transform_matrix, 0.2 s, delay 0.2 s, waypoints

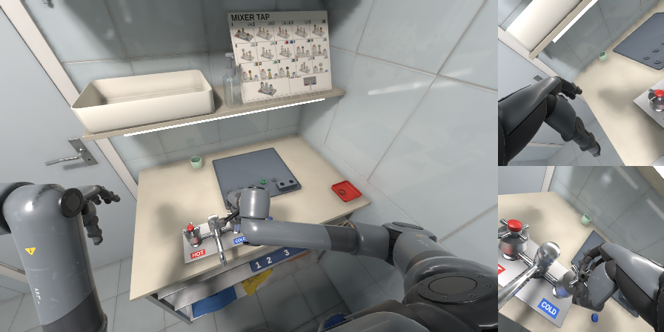R 484 -73 120, 0 1 -100, 99 15 0, 8, tips 18 28 108, 25 60 109, 6 45 63, -14 43 56. L 468 267 272, 0 0 -100, -100 0 0, 96, tips 17 13 122, 29 -106 123, 6 -107 125, -18 -107 121. Base. Camera 131 -22 681, 71 -19 -68, -26 -96 0
right matrix: -0.153 0.988 0.000 0.484 0.988 0.153 0.008 -0.073 0.008 0.001 -1.000 0.120; gripper: 0.008; thumb: 0.018 0.028 0.108; index: 0.025 0.060 0.109; middle: 0.006 0.045 0.063; ring: -0.014 0.043 0.056
left matrix: 0.000 -1.000 -0.002 0.468 -1.000 0.000 -0.002 0.267 0.002 0.002 -1.000 0.272; gripper: 0.096; thumb: 0.017 0.013 0.122; index: 0.029 -0.106 0.123; middle: 0.006 -0.107 0.125; ring: -0.018 -0.107 0.121
base: 0.000 0.000 0.000

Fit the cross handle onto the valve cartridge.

right matrix: -0.167 0.986 -0.001 0.482 0.986 0.167 0.009 -0.074 0.009 0.001 -1.000 0.119; gripper: 0.000; thumb: 0.020 0.037 0.104; index: 0.024 0.048 0.103
left matrix: 0.000 -1.000 0.000 0.468 -1.000 0.000 0.000 0.267 0.000 0.000 -1.000 0.272
base: 0.000 0.000 -0.001
